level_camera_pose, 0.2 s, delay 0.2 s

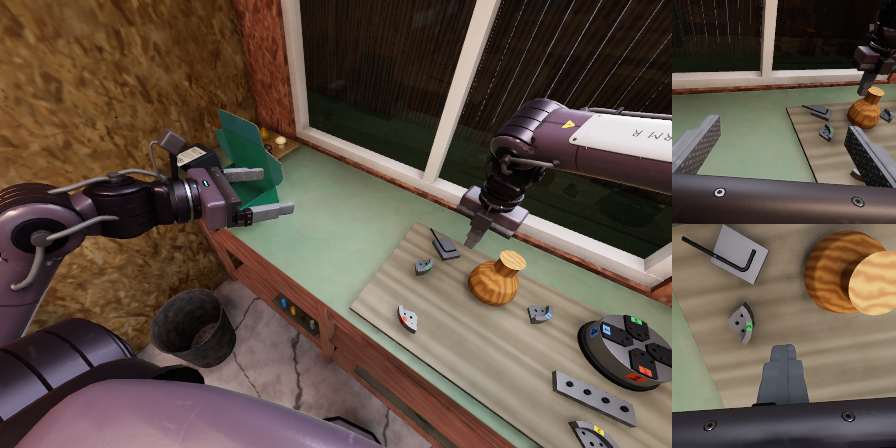R 306 460 368, -1 100 -1, 71 0 -71, 0. L -117 302 360, 78 31 54, 58 -4 -81, 110. Base. Camera 639, 0 74 68, 100 0 0
R576615342499600499571500429000 L471575340578531554558496419110 B500500500

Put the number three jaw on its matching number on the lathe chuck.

R568627345499600500551500414026 L471575340578531554558497419110
